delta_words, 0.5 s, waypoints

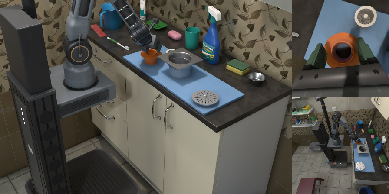R 26 873 1706, 29 73 62, 91 0 -42, 70. Base. Camera 965, 0 56 83, 100 0 0

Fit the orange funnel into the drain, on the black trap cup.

R down 12 close 18 B500500500
